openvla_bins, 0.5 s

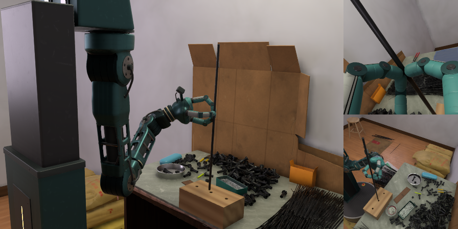R 156 -6 1135, 96 7 -28, -16 94 -30, 2, tips 0 -6 136, 14 8 136, -6 3 136. Camera 1303, 2 -98 -19

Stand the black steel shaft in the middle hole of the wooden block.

128 137 131 130 129 124 21 128 128 128 128 128 128 128 128 128
